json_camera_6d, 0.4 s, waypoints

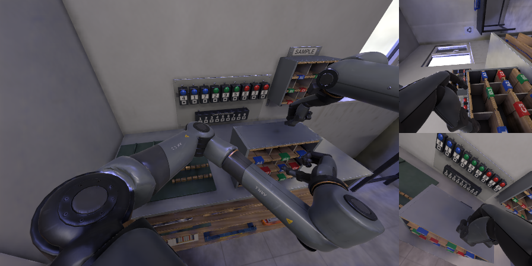R 351 -20 494, -1 90 44, -6 -44 90, 0, tips 37 62 104, 25 43 64, 6 40 65, -13 37 59. L 328 99 444, -17 -13 98, -90 42 -10, 50, tips 17 -1 123, 28 -92 125, 6 -44 75, -13 -40 66. Base. Head 37 38. Camera 643, 0 -79 -62
{"right": {"position": [0.351, -0.020, 0.494], "rotation": [-0.998, 0.016, -0.053, -0.055, -0.438, 0.897], "gripper": 0.000, "thumb": [0.037, 0.062, 0.104], "index": [0.025, 0.043, 0.064], "middle": [0.006, 0.040, 0.065], "ring": [-0.013, 0.037, 0.059]}, "left": {"position": [0.328, 0.099, 0.444], "rotation": [0.397, 0.899, 0.183, -0.902, 0.419, -0.100], "gripper": 0.050, "thumb": [0.017, -0.001, 0.123], "index": [0.028, -0.092, 0.125], "middle": [0.006, -0.044, 0.075], "ring": [-0.013, -0.040, 0.066]}, "base": [0.000, 0.000, 0.000], "head": [0.641, 0.663]}

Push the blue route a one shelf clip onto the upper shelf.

{"done": true}
